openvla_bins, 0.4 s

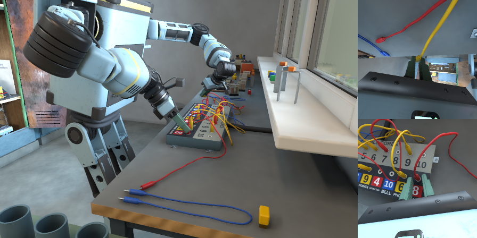R 21 27 826, 62 71 33, 12 32 -94, 24. L 132 -132 1324, -43 51 75, -79 19 -58, 11. Base. Camera 347, 2 -95 -32

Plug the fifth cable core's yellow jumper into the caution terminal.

121 115 121 121 116 162 55 132 83 98 90 133 90 0 128 128 128
